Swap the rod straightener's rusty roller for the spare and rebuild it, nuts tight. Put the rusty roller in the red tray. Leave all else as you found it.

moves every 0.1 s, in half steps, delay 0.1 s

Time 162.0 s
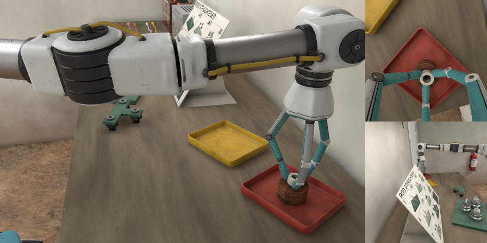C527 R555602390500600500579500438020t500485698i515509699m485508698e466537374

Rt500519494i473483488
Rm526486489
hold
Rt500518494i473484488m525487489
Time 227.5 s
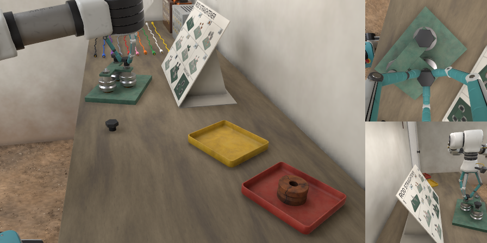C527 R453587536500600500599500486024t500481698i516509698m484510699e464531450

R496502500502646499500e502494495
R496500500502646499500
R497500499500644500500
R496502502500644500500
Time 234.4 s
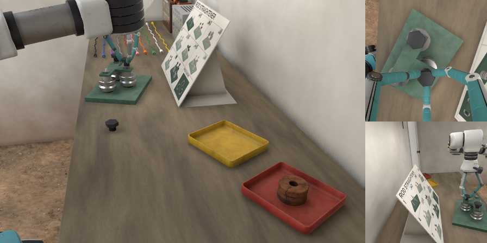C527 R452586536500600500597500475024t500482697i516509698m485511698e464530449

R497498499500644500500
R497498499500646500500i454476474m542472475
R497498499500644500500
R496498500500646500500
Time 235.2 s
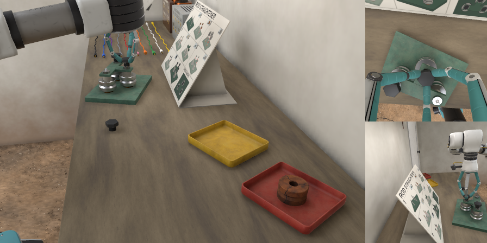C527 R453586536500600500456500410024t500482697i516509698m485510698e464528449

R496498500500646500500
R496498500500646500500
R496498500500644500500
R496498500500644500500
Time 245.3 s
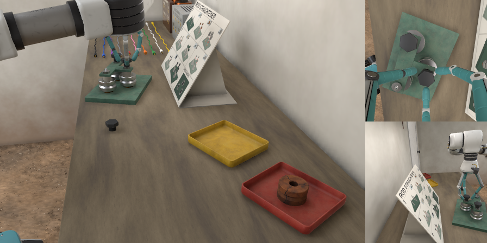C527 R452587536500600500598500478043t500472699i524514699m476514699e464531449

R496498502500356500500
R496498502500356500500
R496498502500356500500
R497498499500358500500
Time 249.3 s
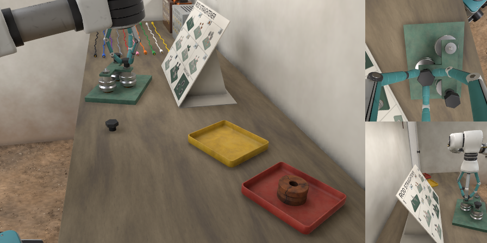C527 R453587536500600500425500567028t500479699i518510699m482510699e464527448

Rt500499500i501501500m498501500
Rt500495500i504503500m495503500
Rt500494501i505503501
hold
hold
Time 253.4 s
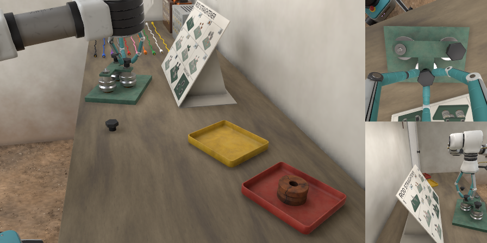C527 R453587536500600500569500572027t500480699i517509699m483510699e464532450

R498498501502642499500t500520493i476487490m524484489e501494497
R498498501502642499500t500519494i477487491m523484490
R498496501500642500500
R498496501500642500500
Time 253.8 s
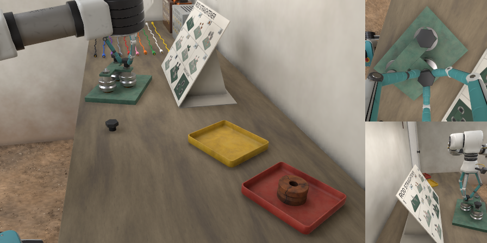C527 R452587536500600500599500489026t500482698i517510698m483510699e464531449

R497498499500642500500
R497498499502642499500
R497498499502642499500
R497498499500642500500
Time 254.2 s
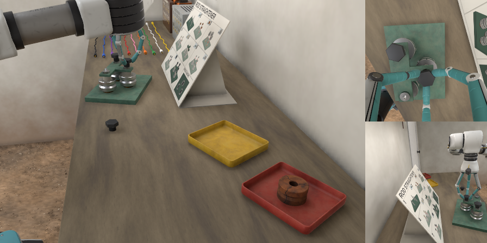C527 R452587536500600500567500426026t500481698i517509698m483510699e464530449

R497498499500642500500
R497498499500642500500t500518494i477488491m522484490
R496498500500642500500
R496498500500642500500
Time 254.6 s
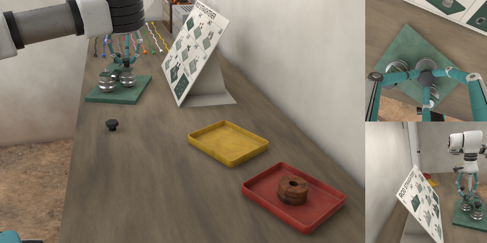C527 R453587536500600500492500400026t500481699i517509698m483510699e464530449

R496498500500642500500
R496498500500642500500t500519494m523483490e500494500
R496498500500642500500
R496498500500642500500t500521493i475487490m524482489
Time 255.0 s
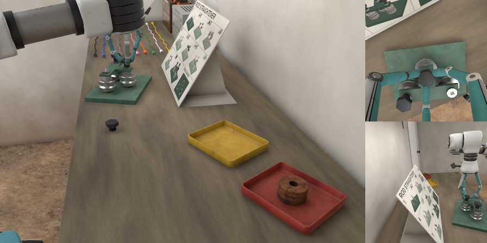C527 R453588536500600500422500438026t500481699i517509698m483510699e464529449

R496498500500642500500t500524491i471485487m528481486
R496498500500642500500t500526490i468483485m531479484
R496498500500636500500t500528489i467482484m533478483
R496496502500628500500
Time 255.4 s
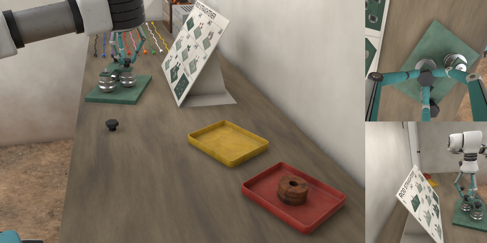C527 R453588536500600500403500525025t500481698i516509698m483509698e464528448

R496496502500614500500t500525490i470484486m530479485
R496496502500602500500t500527490i467482485m533478484
R496498500500588500500t500520493i476487490m524482489
R496498500500578500500t500524491i470485487m528479486
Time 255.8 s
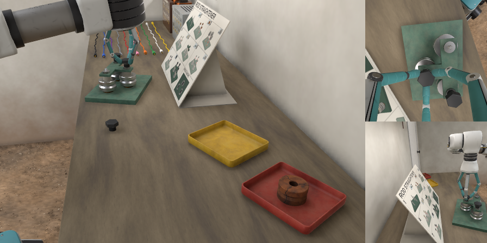C527 R453588536500600500439500579025t500481698i517509698m484510698e464527448

R496498500500568500500t500527490i466484485m531477484
R496496500500556500500t500531487i462482481m535474480
R496496500500536500500i461482481m536473480
Rm535472480
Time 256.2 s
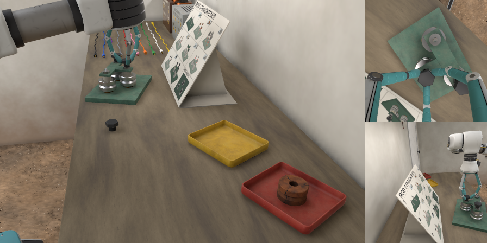C527 R453588536500600500472500596025t500481698i518508698m485511698e464527448

Rt500532487i459482480m535471479
Ri457482479m535470478
R494496501499502498500
hold
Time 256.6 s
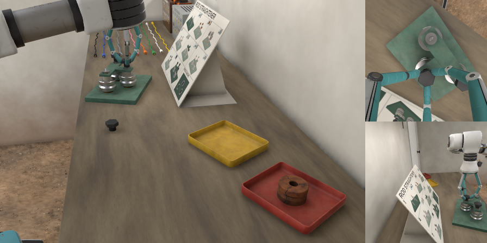C527 R453588536500600500476500597025t500481698i518507698m485511698e464527448

Ri457483479m534469479
hold
R496496500500500500500t500517495i477491492m518484492
R496496500500496500500t500499500i500499500m501500500
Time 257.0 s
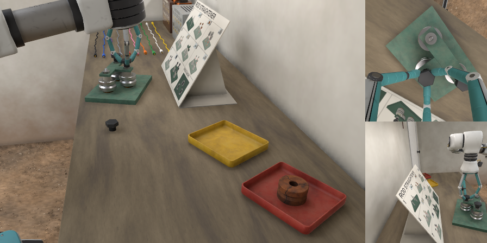C527 R453588536500600500477500597025t500481698i518508698m485511698e464527448

R496496500500494500500i501500500m500501500
R496498500500492500500t500499500i501501500m499501500
R496492500500482500500t500499500i501501500m499501500
R496482502500466500500t500498500i502501500m498501500
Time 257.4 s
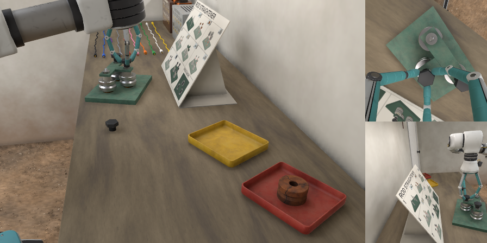C527 R453587536500600500473500596030t500479699i520509699m483513699e464527448

R497470499500440500500t500491500i507505500m491504500
R497466499500412500500t500491500i507506500m491503500
R497470481500392500500t500494501i505505501
R498478452500382500500t500498501
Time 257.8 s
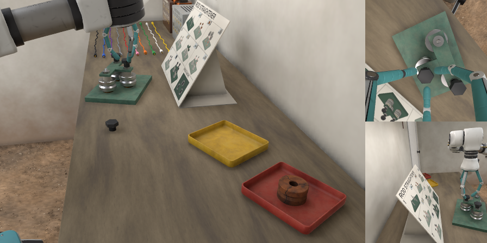C527 R452584536500600500447500585045t500471699i525513699m476516699e464526449

R496490414499378498500t500501500i497499500m503497500
R494506384499378498500t500511497i485492496m514491496
R494522366499378498500t500503499i496499499m502498500
R494534361498378501500t500499501i503502501m497502501e533534373
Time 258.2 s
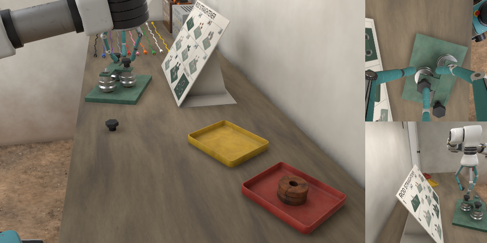C527 R452582522501600501403501523032t500475698i519510697m481511697e469528433

R494542361498378501500e525534370
R494544361498378501500
R492546362497378499500t500499500
R492546362497378499500
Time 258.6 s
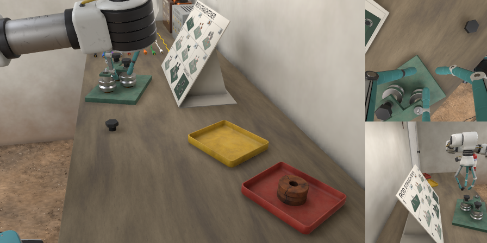C527 R452589501500600501407501462045t500471700i525514699m475514699e472532416

R493546364497378499500
R493546364498378501500
R494542375498388501500
R493534395498406501500e470518385
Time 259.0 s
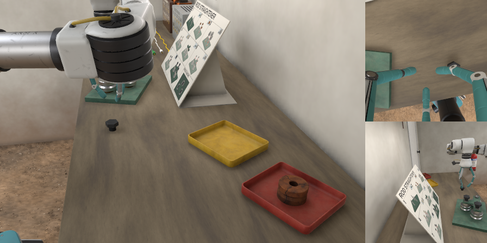C527 R451598475500600501462501408045t500471699i525514699m475515699e470540387

R495522429497434499500
R497512463497464499500
hold
hold
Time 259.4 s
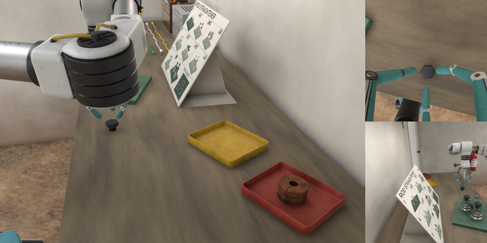C527 R450602463501600500498500400045t500471699i525514699m475515699e467541377

R496498502
hold
hold
hold
R500506500
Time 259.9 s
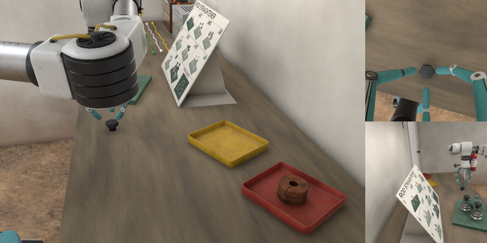C527 R450602463500600500498500400045t500471699i525514699m475515699e467541378

R503514501
R503528501
R502534499t500502500i498499500m502499500
R500530500t500507499i491495498m509495498
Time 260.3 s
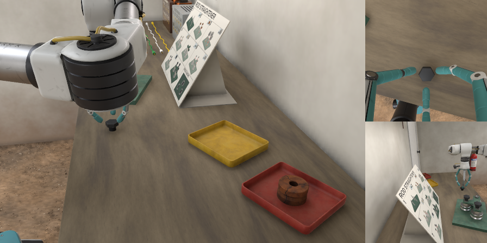C527 R451605463500600500498500400045t500471699i525514699m475515699e467542377

R497522499t500502500i498499500m501499500
Rt500508498i490494497m510494497
Rt500498501i504502501m496502501
R498498501
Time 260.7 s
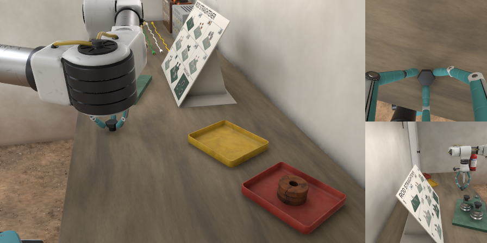C527 R451609463500600500498500400030t500477698i518510698m482510698e467544377

Rt500505499i493496499m507496499
Rt500528490i465480485m534480486
Rt500501501i500500501m500500501
Rt500509498i489494497m511494497
